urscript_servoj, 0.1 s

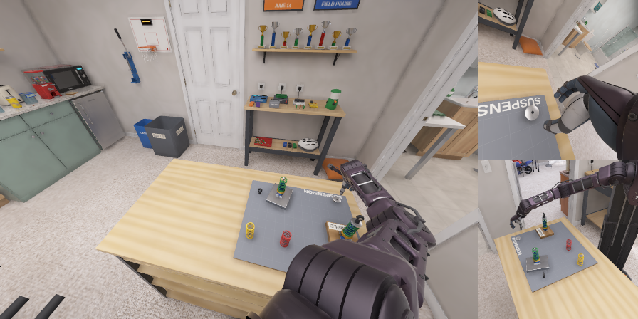R joints -34 61 45 58 33 -64 64, 149 -752 106, 0 1 -100, -23 -97 -1, 45, tips 12 10 105, 20 68 106, 6 69 106, -8 34 55, -17 33 50. Torso joints 814. Base. Head -42 38. Camera 113 -62 673, 58 -52 -62, -67 -74 0
servoj([-0.5909, 1.0562, 0.7862, 1.0208, 0.5711, -1.1214, 1.1127])
rq_move(112)
set_thumb([0.012, 0.010, 0.105])
set_index([0.020, 0.068, 0.106])
set_middle([0.006, 0.069, 0.106])
set_ring([-0.008, 0.034, 0.055])
set_little([-0.017, 0.033, 0.050])
set_torso([0.814])
set_base([0.000, 0.000, 0.0000])
set_head([-0.7322, 0.6671])

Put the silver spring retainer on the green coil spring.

servoj([-0.4852, 1.0418, 0.6673, 0.9128, 0.5344, -1.0315, 1.1361])
